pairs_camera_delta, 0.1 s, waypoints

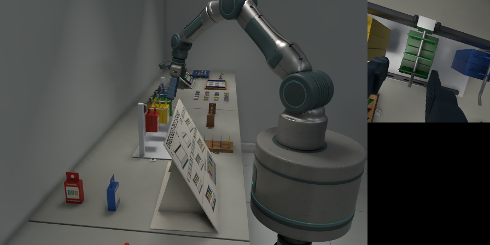R -54 -134 1609, -18 92 36, 13 -34 93, 63. Base. Camera 611, 1 -94 -34

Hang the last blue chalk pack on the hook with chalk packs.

position x=-9 y=-62 z=-65 rotation rx=-0.2 ry=+0.0 rz=-1.0 | base forward=+0 left=+0 turn_left=+0.0
